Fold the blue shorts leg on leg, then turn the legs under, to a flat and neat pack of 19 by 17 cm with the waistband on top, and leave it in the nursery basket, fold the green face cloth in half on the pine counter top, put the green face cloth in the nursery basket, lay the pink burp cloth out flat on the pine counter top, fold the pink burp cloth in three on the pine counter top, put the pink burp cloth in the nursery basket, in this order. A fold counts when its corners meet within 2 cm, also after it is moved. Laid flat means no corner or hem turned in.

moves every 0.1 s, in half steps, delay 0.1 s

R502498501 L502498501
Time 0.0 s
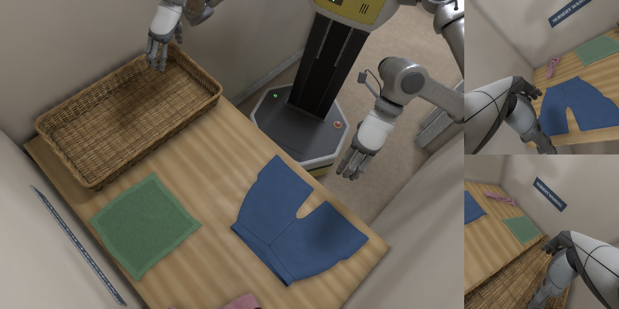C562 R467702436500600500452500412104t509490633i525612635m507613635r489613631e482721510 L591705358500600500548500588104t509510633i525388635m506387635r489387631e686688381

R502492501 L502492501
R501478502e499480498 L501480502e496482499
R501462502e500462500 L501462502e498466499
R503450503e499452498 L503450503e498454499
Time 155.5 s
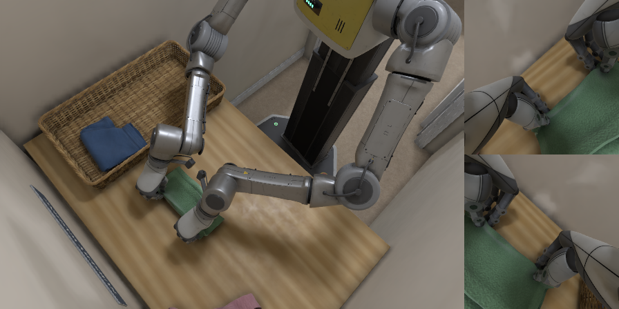C562 R457769352507599509439512422002t516537635i525555636m507556637r489551631e494703452 L484769323509599507581488558001t516461636i526445636m507443638r489449632e588699334

Rt503523492 L501496502500500500500t503475491
R503496503500500500500t503523492 Lt503475491
Rt503523492 Lt503475491
Rt503523492 Lt503475491
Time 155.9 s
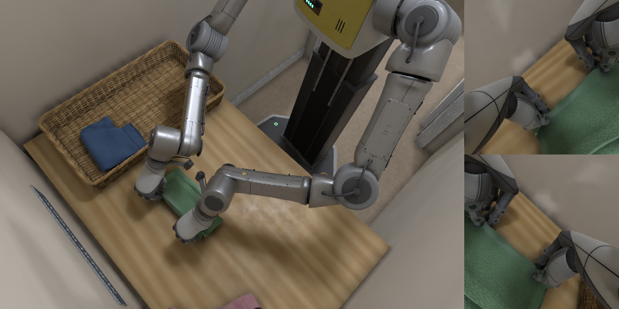C562 R457769352507599509439512422002t516537635i525555636m507556637r489551631e494702451 L484769323510599507581488558001t516461636i526445636m507443638r489449632e588698334

R501494504t503523492 L503496503t503475491
R504486507498500501500t503523492 L505486505498500501500t503475491
R507478510497500503500t503523492 L508476508497500503500t503475491
R510472514497500503500t503523492 L511470511497500503500t503475491
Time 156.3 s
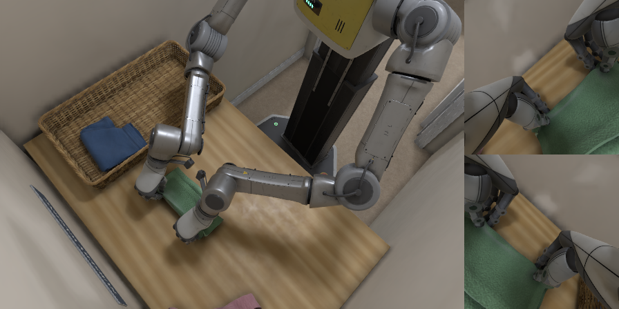C562 R457767352507599509439511422002t516537635i525555636m507556637r489551631e494703452 L484767323509599506581489558001t516461636i526445636m507443638r489449632e588698333

R513468515497500503500t503523492 L514468513497500505500t503475491
R514464515497500503500t503523492e488506524 L514464515497500505500t503475491
R515464517495500504500t503523492e488506524 L514464515497500505500t503475491
R517462518495500504500t503523492 L517462518497500503500t503475491
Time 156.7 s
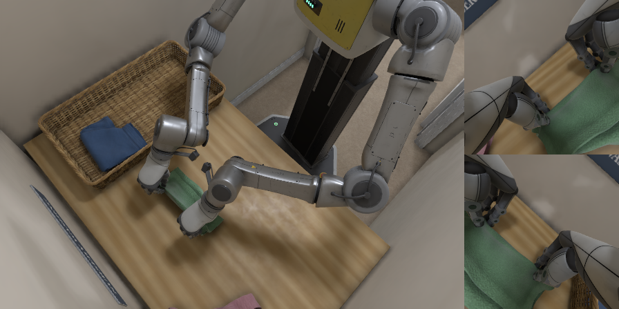C562 R459760354504600506438507422002t516537635i525555636m507556637r489551631e492705458 L487760326505600504581493558001t516461636i526445636m507443638r489449632e593698332

R518460520497500503500t503523492 L520462519497500503500t503475491
R523462523497500503500t503523492 L522460521497500505500t503475491
R523460523497500503500t503523492 L523460523497500505500t503475491e520494488
R523460525497500503500t503523492 L523460525497500503500t503475491
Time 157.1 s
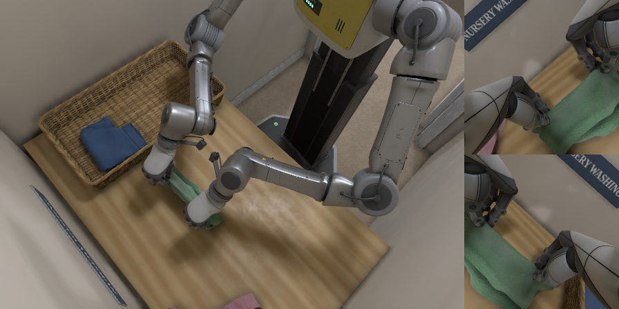C562 R463752358501600502438503421002t516537635i525555636m507556637r489551631e491708464 L491752329502600502581498559001t516461636i526444636m507443638r489449632e598698330

R526460526495500504500t503523492 L526458526497500503500t503475491
R529460529t503523492 L529458529497500505500t503475491
R529462531496500501500t503523492 L529462529t503475491
R529464529497500503500t503523492 L531466529497500503500t503475491
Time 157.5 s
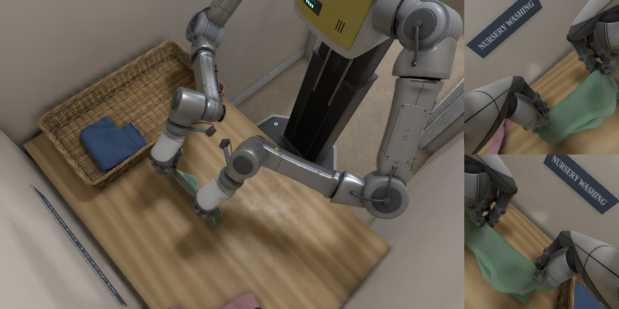C562 R469744363499600499438499421002t516537635i525555636m507556637r489551631e492710470 L496744335498600499581502559001t516461636i526444636m507443638r489449632e604698328

R529472529t503523492 L529470529t503475491
R529478529t503523492 L529478529t503475491
R531484529500500500500t503523492e501506520 L529486529t503475491e514498498
R528488527t503523492 L531490529t503475491
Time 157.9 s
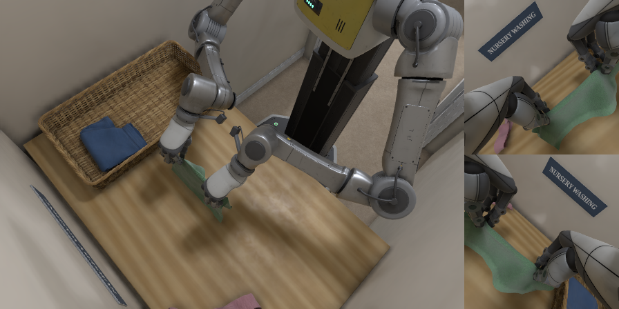C562 R475738369498600497438497422002t516537635i525555636m507556637r489551631e493713475 L502738341497600498581504559001t516461636i526444636m507443638r489449632e608698328

R528492527t503523492 L528492527t503475491
R528494527t503523492 L526494526t503475491
R526496526t503523492 L526496526t503475491
R523496523t503523492 L523496525t503475491
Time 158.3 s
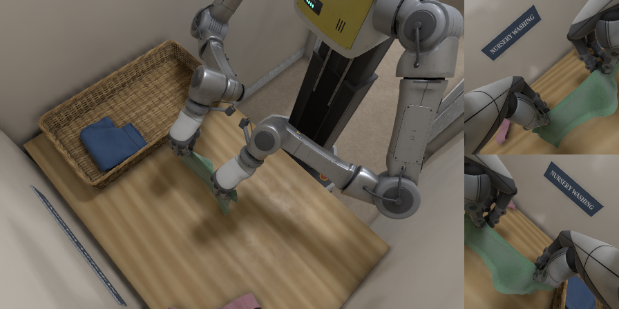C562 R481737375497600497438496422002t516537635i525555636m507556637r489551631e495715480 L508737346497600498581503559001t516461636i526444636m507443638r489449632e612699329

R517498518t503523492 L517496518t503475491
R509498510t503523492 L511498511t503475491
R504500505t503523492 Lt503475491
Rt503523492 Lt503475491
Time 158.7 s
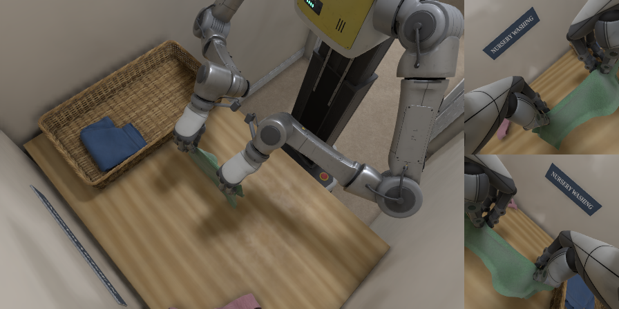C562 R484737378498600497438496422002t516537635i525555636m507556637r489551631e496716482 L511737349497600498581503559001t516461636i526444636m507443638r489449632e614700330

Rt503523492 Lt503475491
Rt503523492 Lt503475491
Rt503523492 Lt503475491
Rt503523492 Lt503475491
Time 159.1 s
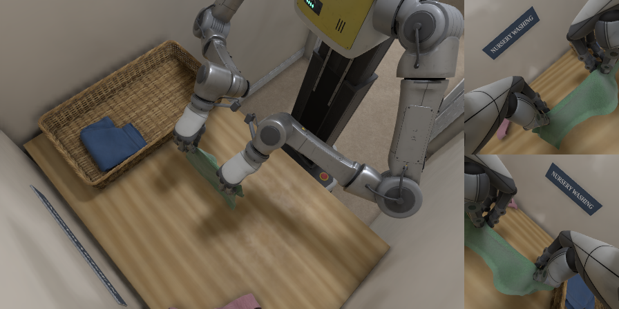C562 R484737378498600497438497422002t516537635i525555636m507556637r489551631e496716482 L511737349498600498581503559001t516461636i526444636m507443638r489449632e614700330

Rt503523492 L501498502t503475491
Rt503523492 Lt503475491
Rt503523492 Lt503475491
Rt503523492 Lt503475491
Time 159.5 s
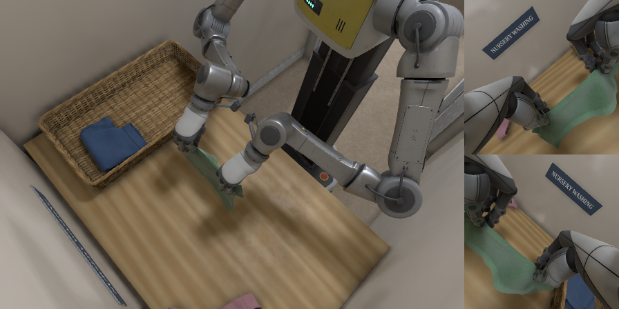C562 R484737378498600497438497422002t516537635i525555636m507556637r489551631e496716482 L511737349498600498581503559001t516461636i526444636m507443638r489449632e614700330

Rt503523492 Lt503475491
R504498505t503523492 L504498505t503475491
R509498510501500498500t503523492 L509498510501500498500t503475491
R513498515503500497500t503523492 L514498513t503475491
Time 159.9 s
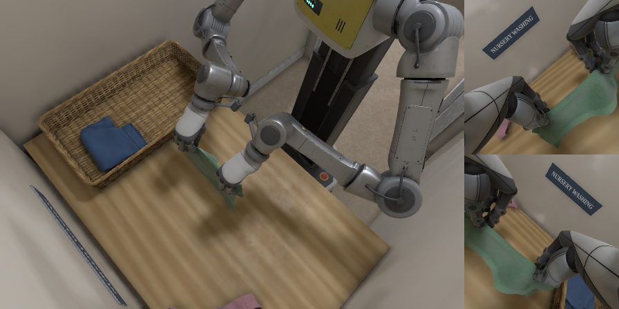C562 R484737378498600498438497422002t516537635i525555636m507556637r489551631e496717483 L512737349498600498581503559001t516461636i526444636m507443638r489449632e614700330

R513498515505500496500t503523492 L514498513503500495500t503475491
R513500515505500496500t503523492 L514500513505500495500t503475491
R510502514505500495500t503523492 L514500513505502495500t503475491
R510502514507500494500t503523492 L513502511504500493500t503475491
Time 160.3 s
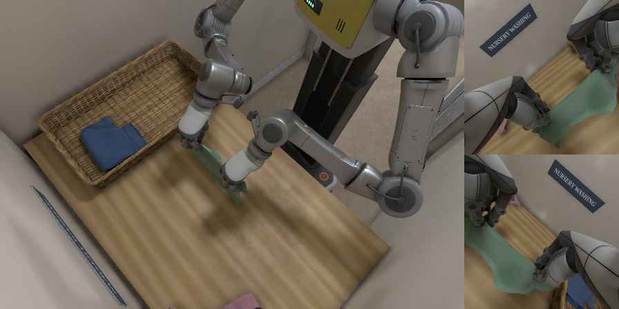C562 R487737381501600501438501422002t516537635i525555636m507556637r489551631e497717483 L514737352501600501581499559001t516461636i526444636m507443638r489449632e614701330

R510502512507500494500t503523492 L511502509504500493500t503475491e494494493
R507502509507500496500t503523492 L508502508504500493500t503475491
R504502505507500496500t503523492 L505504505504500493500t503475491
R501506504507500494500t503523492 L502506501506500492500t503475491
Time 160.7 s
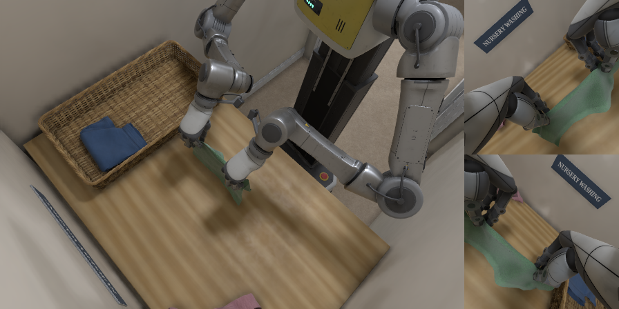C562 R489738383504600506438507422002t516537635i525555636m507556637r489551631e497717483 L517738354506600504581492558001t516461636i526444636m507443638r489449632e614700329

R498510501509500493500t503523492 L498510499506500492500t503475491
R493514496509500493500t503523492 L495514495506500492500t503475491
R488518493507500494500t503523492 L491518490506500492500t503475491
R487518489505500495500t503523492 L486518487504500493500t503475491
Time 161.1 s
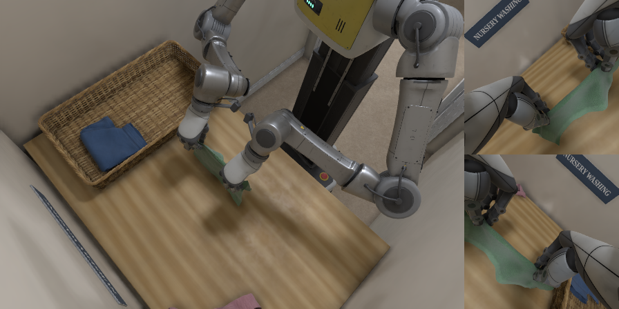C562 R488741382509599512439515422002t516537635i525555636m507556637r489551631e497716480 L516741353512599509580485558001t516461636i526444636m507443638r489449632e612700329

R484516488505500496500t503523492 L484516486503500495500t503475491
R482514486503500497500t503523492 L483512484501500498500t503475491
R479512483501500498500t503523492e484486481 L480512481501500498500t503475491
R476510480501500498500t503523492 L478512479t503475491
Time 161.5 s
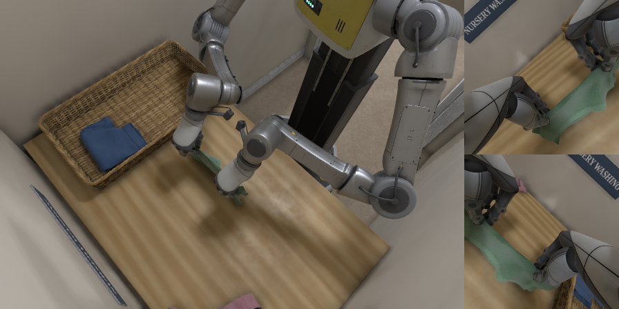C562 R485745379512598515439519423002t516537635i525555636m507556637r489551631e496715477 L512744350516598512580481557001t516461636i526445636m507444638r489449632e609699329

R474510480t503523492 L477510477499500498500t503475491
R476512480500500500500t503523492 L478512479t503475491
R478512481t503523492 L480512481500500500500t503475491
R479514483t503523492 L480514481t503475491
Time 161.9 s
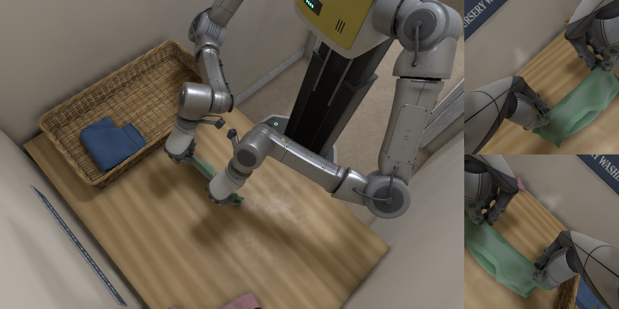C562 R480748374513598517440521423002t516537635i525555636m507556637r489551631e493712472 L507748345517598512579479557001t516461636i526445636m507444638r489449632e605699329

R479514483t503523492 L480514481t503475491
R479516483t503523492 L480516481t503475491
R479516485t503523492 L480516481t503475491
R479518485t503523492 L483518482t503475491e484494500
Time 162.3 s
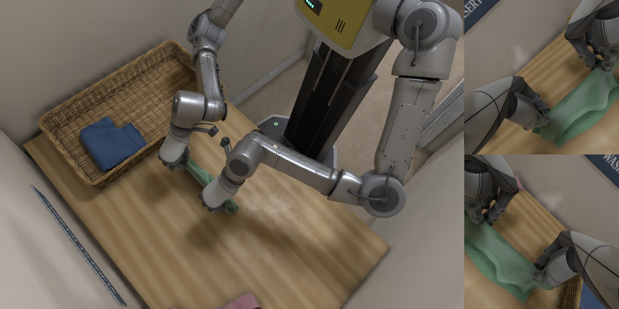C562 R475751370513598517440521423002t516537635i525555636m507556637r489551631e493711469 L503751341517598512579479557001t516461636i526445636m507444638r489449632e602699329

R481518484t503523492 L483518484t503475491
R482518486t503523492 L483518484t503475491
R482518486t503523492 L485518483t503475491
R482518488t503523492 L485518483t503475491
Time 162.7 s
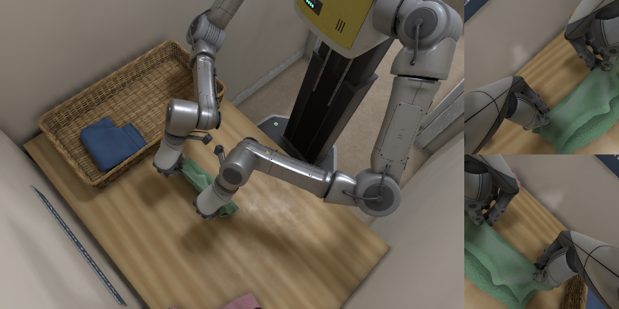C562 R471755366513598517440521423002t516537635i525555636m507556637r489551631e493709466 L499755337517598512579479557001t516461636i526445636m507444638r489449632e599698329

R484518488t503523492 L486520485t503475491
R484520488t503523492 L486520485t503475491
R485520490t503523492 L486518485t503475491
R485518490t503523492 L488516487t503475491
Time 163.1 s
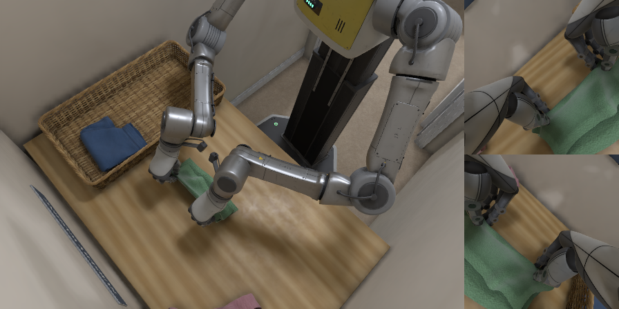C562 R468760363513598517440521423002t516537635i525555636m507556637r489551631e493708462 L496760334517598512579479557001t516461636i526445636m507444638r489449632e596698331

R485516490t503523492 L488516487t503475491
R485516490t503523492 L486516487t503475491
R487516491t503523492 L488516487t503475491
R487514491t503523492 L489514489t503475491
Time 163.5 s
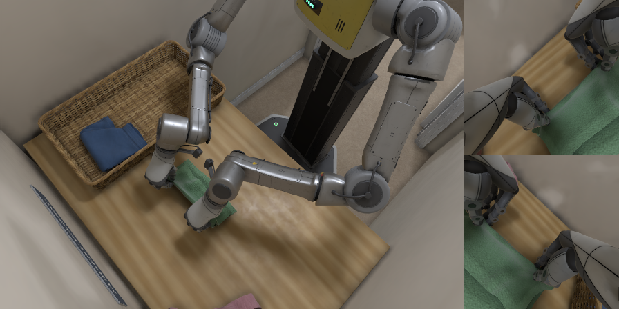C562 R465764360513598517440521423002t516537635i525555636m507556637r489551631e493706459 L493764331517598512579479557001t516461636i526445636m507444638r489449632e594699332

R487512491t503523492 L491512490t503475491
R488510493t503523492 L491512490t503475491
R488510495t503523492 L491512490t503475491
R490510494t503523492 L492510492t503475491
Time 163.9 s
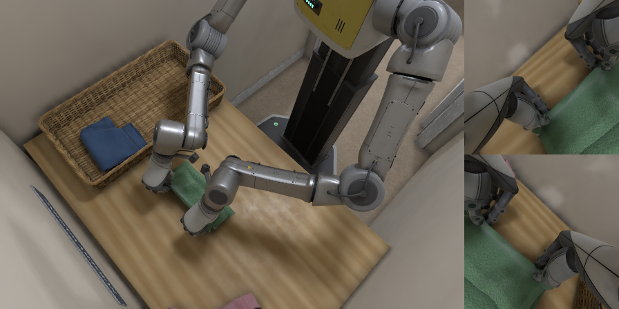C562 R462767358513598516440521423002t516537635i525555636m507556637r489551631e493705455 L490767329517598512579479557001t516461636i526445636m507444638r489449632e591699333

R490510494t503523492 L492508492t503475491
R493506496t503523492 L496506493t503475491
Rt503523492 Lt503475491
Rt503523492 Lt503475491
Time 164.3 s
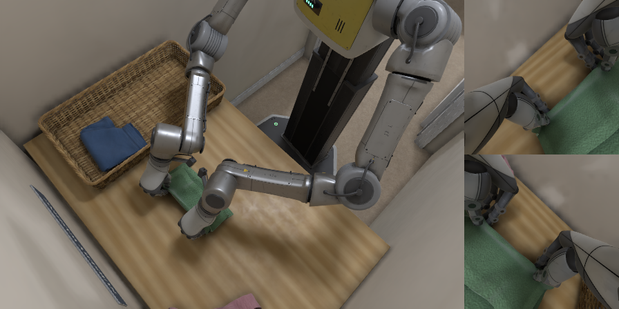C562 R461769356513598516440521423002t516537635i525555636m507556637r489551631e494703453 L489769327517598512579479557001t516461636i526445636m507444638r489449632e589699334

Rt503523492 Lt503475491
Rt503523492 Lt503475491
Rt502521493i498491496m499493496r500502500 Lt503478492i497509496m499509495r500498500
Rt501511496i499501499m500501498r500508501 Lt501489496i499500499m500500497r500492500
Rt500499498i500511500m500511498r500516500 Lt500502498i500490500m500490498r500487500
Rt499494499i499512499m500511498r500512500 Lt499507499i500485501m500487500r500485500
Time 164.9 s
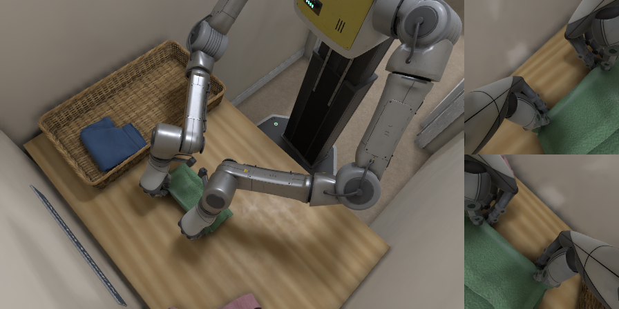C562 R461769356513598516440521423003t516537635i525556636m507557637r489554631e494703452 L489769327517598512579479557002t517461636i525443636m507442638r489446632e589699334

Rt499492500i500512499m499511499r500509499 L501498502t499509499i499488499m499489498r500489500
Rt499495500i500507499m500506500r500505500 Li500494499m499495499
Ri500502500m500502500 Lt500502500i500500499m500500499
hold
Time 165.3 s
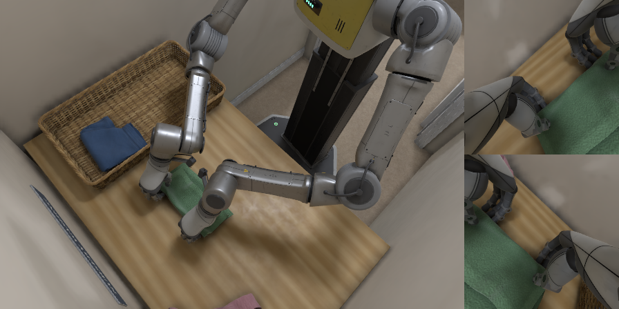C562 R461769356513598516440521423022t515532634i525570635m506570635r489568631e494703453 L489769327517598512579479557023t515468634i525429635m506429635r489431632e589699334

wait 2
R499498504500502500500
R497498505500504500500 L500496500500498500500
R495496505500504500500 L499496498500496500500
R495494504500504500500 L499496498500494500500
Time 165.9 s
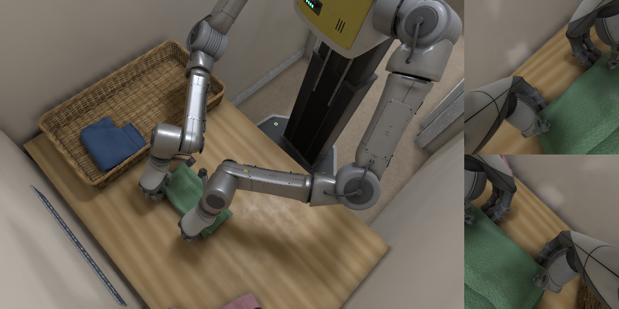C562 R460769356513598516439521424022t515532634i525570635m506570635r489570631e494703453 L489769327517598512579479558022t515468634i525430635m507431635r489430632e589699334

R494492502498504501500 L499494498
R493492498 L497490497499498502500
R493488496497500503500 L494486493497500503500
R492484494495500505500 L492484494495500505500
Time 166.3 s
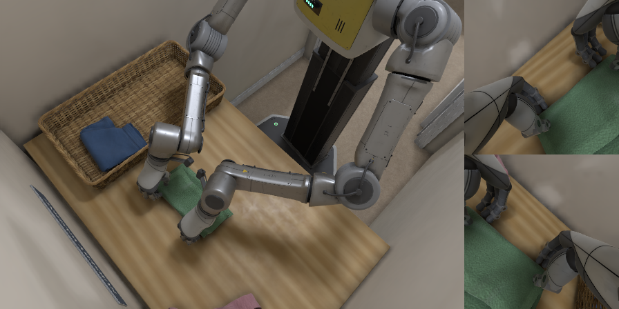C562 R459768356513598515437520425022t515531634i525570635m506570635r489570631e493703452 L488768326516598512577480560022t515468634i525430635m507431635r489430632e589699334

R493484498495500505500 L493484496495500505500
R498482501493500506500 L498484499495500505500
R504482505493500506500 L503482503496500507500
R508482508493500506500 L508480508494500508500
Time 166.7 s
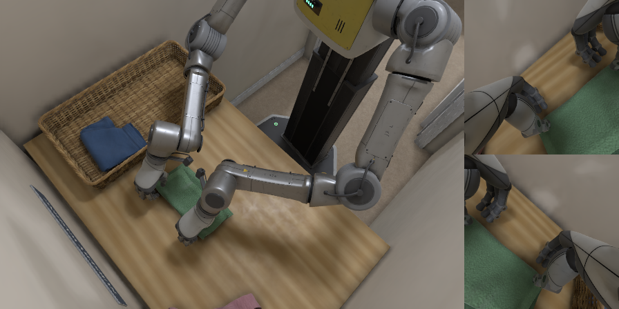C562 R457765355510599512436515425022t515531634i525570635m506570635r489570631e493703453 L486765324512599509578484561022t515468634i525430635m507431635r489430632e589699333

R511482511493500504500 L511482511494500508500e515500494
R512484513493500504500 L512484513495500505500
R513486515495500505500 L513486515495500505500
R514490515495500505500e498510521 L514488515495500505500
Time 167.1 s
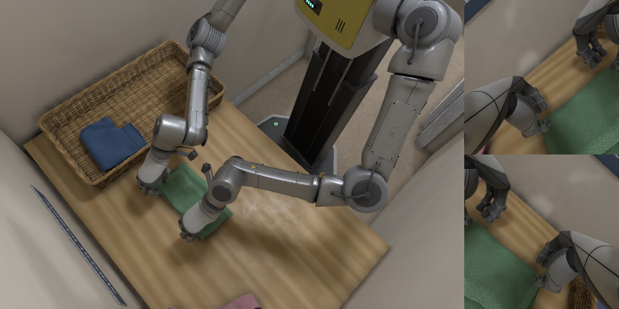C562 R459761356506600506435509424022t515531634i525570635m506570635r489570631e493706459 L488761326507600505579491561022t515468634i525430635m507431635r489430632e594699332

R517494516495500504500 L516492514495500505500
R515496517495500504500 L517498516497500505500
R517500518495500504500 L516500519497500505500
R520502519497500503500 L518500520497500505500
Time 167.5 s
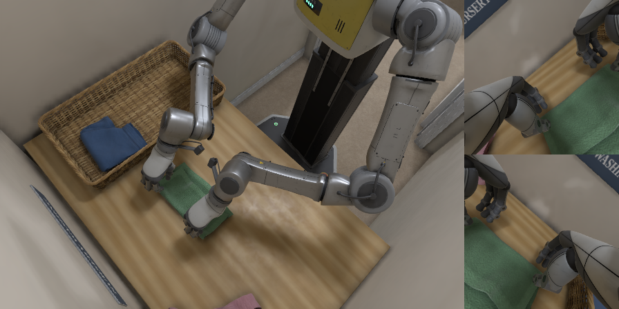C562 R462760359502600503435504424022t515531634i525570635m506570635r489570631e494709464 L491760328503600502579496561022t515468634i525430635m507431635r489430632e598701333

R520502521497500503500 L520502521497500503500
R518502520497500503500 L520502519497500503500
R517504518497500503500 L517504518497500503500
R517504516 L517504516
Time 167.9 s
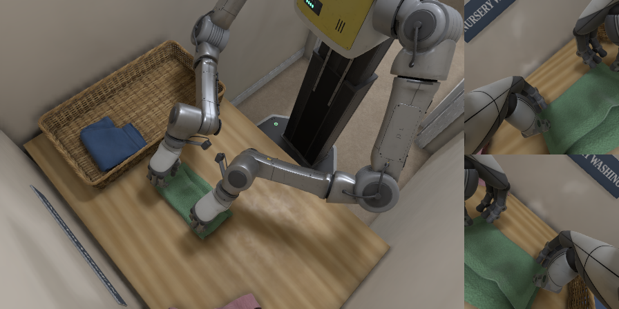C562 R465761363500600500435500424022t515531634i525570635m506570635r489570631e496713470 L495761332500600500579500561022t515468634i525430635m507431635r489430632e603704334

R514506515498500501500 L514506515499500502500
R511506511 L511506511
R510508512 L510508512
R509510510 L509510510
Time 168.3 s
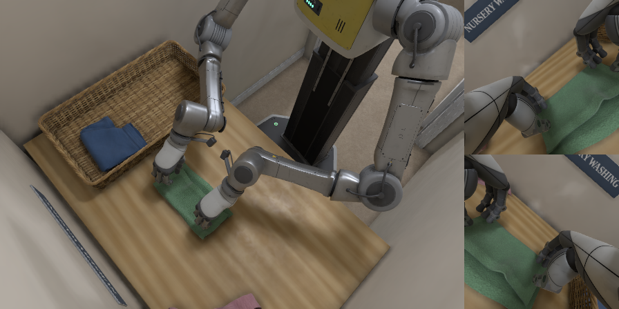C562 R468762365499600498435498424022t515531634i525570635m506570635r489570631e498715473 L498762334498600499579502561022t515468634i525430635m507431635r489430632e606706336

R508512508498500501500 L508512508
R508512506 L507512509
R506512507 L506512507498500501500
R504512507 L505512505
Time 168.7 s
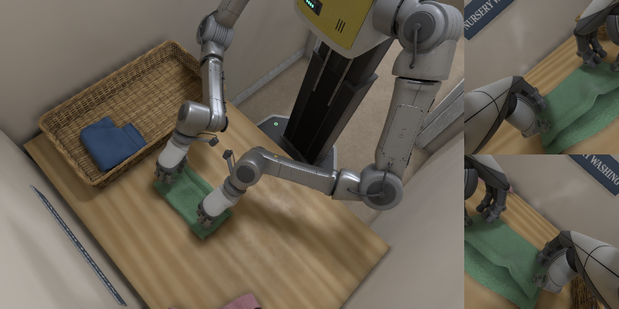C562 R470765367499600498435497424022t515531634i525570635m506570635r489570631e500717475 L499765336498600499579502561022t515468634i525430635m507431635r489430632e608707337

R504508505 L504508505
hold
hold
R501498502
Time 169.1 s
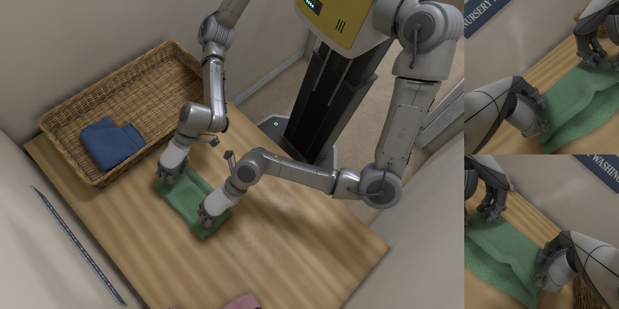C562 R470767367499600498435498424022t515531634i525570635m506570635r489570631e500717476 L500767337498600498579503561022t515468634i525430635m507431635r489430632e608708338

hold
R501500502 L501500502
R501504502 L501504502e497496497
R501508502 L501508502
R501510502 L502508501
R501510502 L502510501
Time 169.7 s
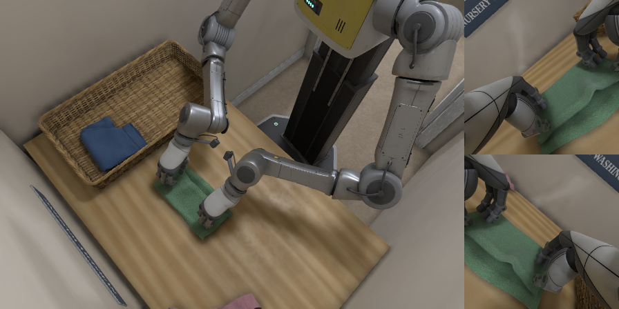C562 R470768367499600498435498424022t515531634i525570635m506570635r489570631e501718475 L500768337498600498579503561022t515468634i525430635m507431635r489430632e608708338

R501510504 L501512502
R501510504 L501510504
R503508503 L501508504
R504506505t500504499i500499500r500498500 L503506503
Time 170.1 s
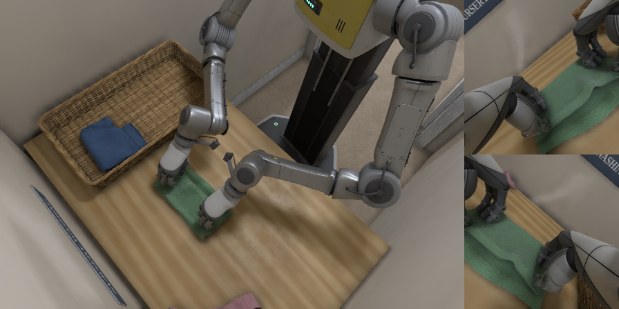C562 R470771367499600498435497424022t515532634i525570635m506570635r489570631e502718475 L500771337498600498579503561021t515468634i525430635m507431635r489430632e608709339

R504504507t501511498i500495499m500498500r500496500 L505502505
R505502509t501516496i499492498m500496499 L508502506
R505502511t501513496i499493498 L508502508
R506502513t500505498r500498500 L509502510i500501500
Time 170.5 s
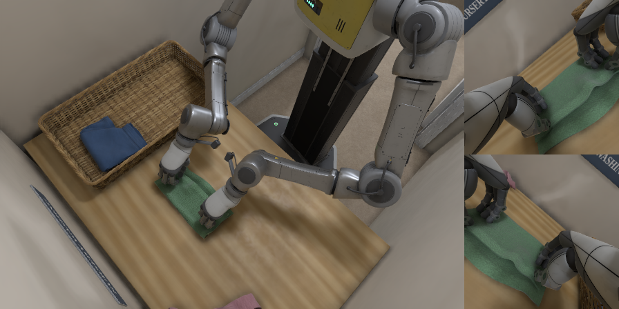C562 R471771368499600498435497424006t518543631i524564634m506567634r489566631e502718476 L501771337498600498579503561020t516467634i525430635m507431635r489430632e609709339

R506500513t499498501i500499500m500499500r500498500 L509502510t500502500
R506500515t498495502i500501501m500500501 L511502511
R508500512t498494502i501502501 L511502509t499503501
R507500510r500498500 L511502509
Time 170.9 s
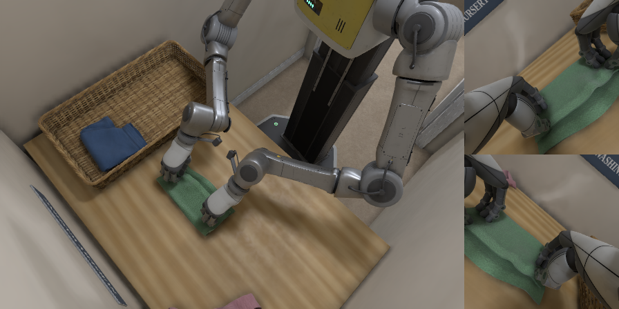C562 R472771370499600498435497424007t517542632i524565634m507567635r489564631e503719478 L502771339498600498579503561020t516467634i525430635m507431635r489430632e610710340

R505502511t499496501 L510502507m500499500
Rt499497501
R502500506t499497501i500501500 Lt499503500
Rt499497501e492496500
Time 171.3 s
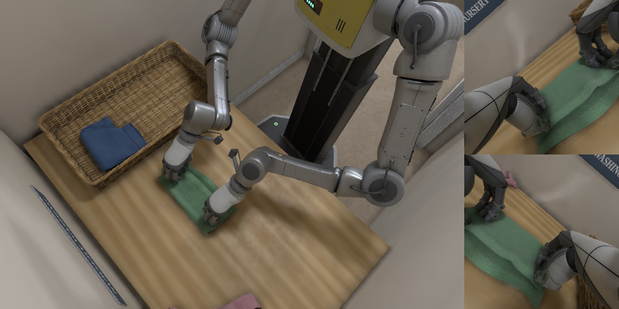C562 R473771372499600498435497424012t517539633i525566635m507567635r489563631e503720480 L503771340498600498579503561021t516467634i525430635m507430635r489430632e611710340

R501502504t499497501
Lm499500500
Lt499503501
R501500504 L503500503
R501498504 L503498503
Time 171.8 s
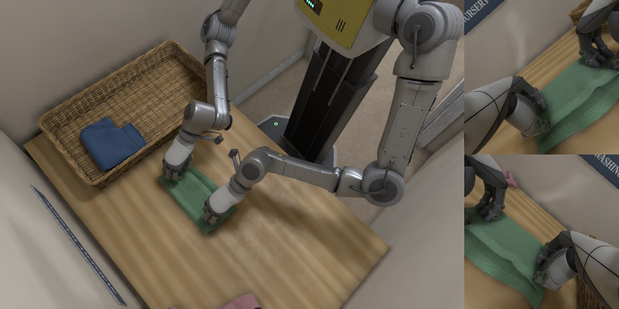C562 R473771372499600498435497424013t516537633i525567635m507567635r489563631e502719480 L503771340498600498579503561022t516468634i525430635m506430635r489430632e611710340

Lm500501501
R501498504 L505498503
R504498505 Lm501500501
R504500507 L505500505m501500500
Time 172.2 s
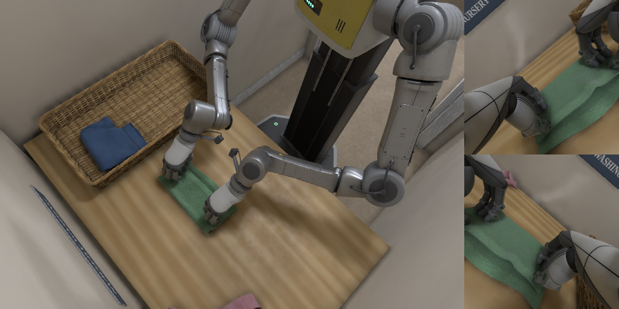C562 R473771372499600498435497424014t516537634i525567635m507567635r489562631e502720480 L504771340498600498579503561022t515469634i525431635m506431636r489430632e612711340

L505500505
R504500505 L505500505
R504500505 L504500505
R504500505 L504500505
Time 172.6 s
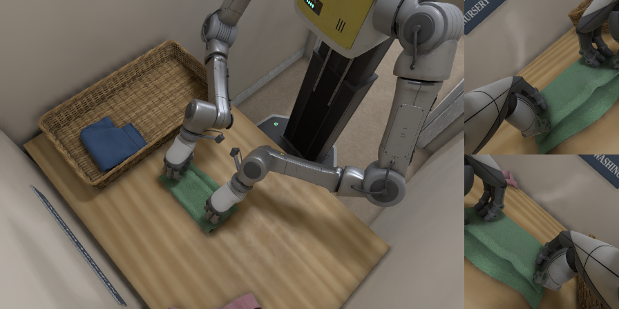C562 R474771373499600498435497424014t516537634i525567635m507567635r489562631e503720481 L504771341498600498579503561022t515469635i525431635m507431636r489430632e612711341

R504498505 L504500505
R504498505 L505500505m500499499
R504500505 L505500505
R505500505 L505500505t500501500
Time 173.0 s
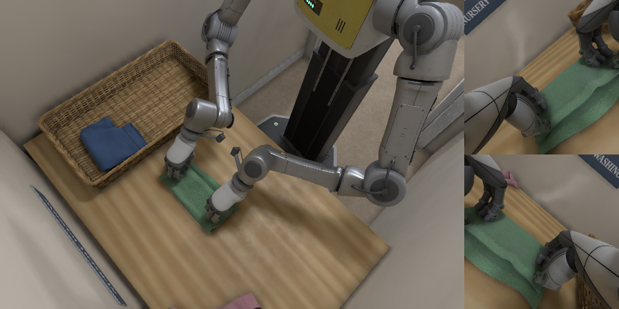C562 R475771373499600498435497424014t516537634i525567635m507567635r489562631e503720482 L505771342498600498579503561022t515469635i525431635m507431635r489430632e613711341

R505500505 L505500505
R504500505 L504500505
R504500505 L504498505m499500501
R504500505 L504498505
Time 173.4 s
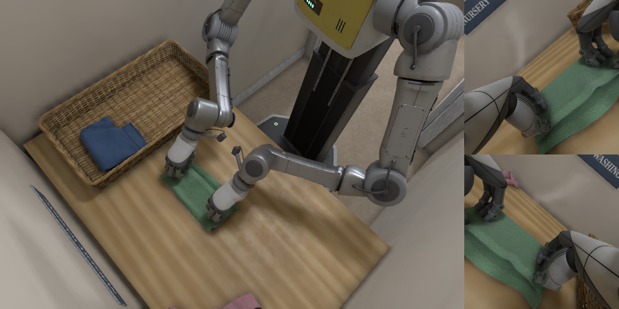C562 R475771374499600498435497424014t516537634i525567635m507567635r489562631e503720483 L506771342498600498579503561022t515468634i525431635m507430635r489430632e613711341

R504500505 L504500505
L503500503
hold
hold
R500492500 L498492499m501500500
